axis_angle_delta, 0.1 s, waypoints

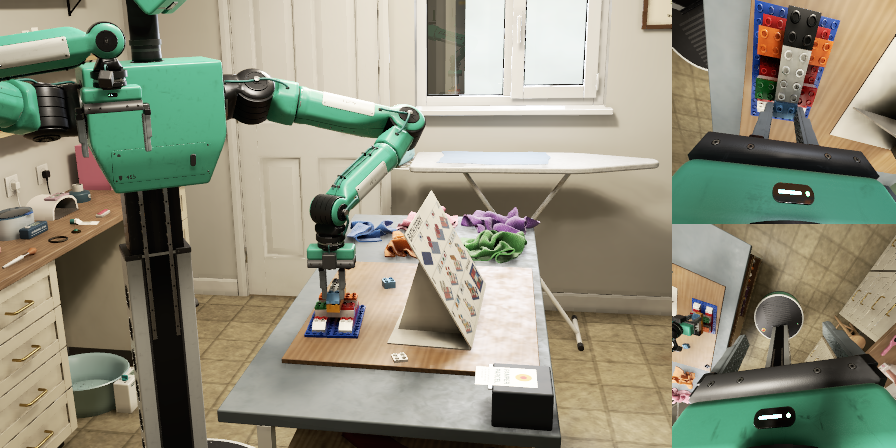R 404 -131 1347, 0 0 -100, 0 -100 0, 110. L 357 339 939, -1 1 -100, 51 86 1, 31. Base. Camera 1979 -308 1604, -89 36 -27, 39 92 -3

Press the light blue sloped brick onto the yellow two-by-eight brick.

right position: 0.0 0.1 0.0; rotation: 0.57 -0.77 0.29 0.1
left position: 0.0 0.0 -0.5; rotation: 0.64 0.77 -0.07 0.2; gripper: 2.1
base: 0.0 0.0 0.0
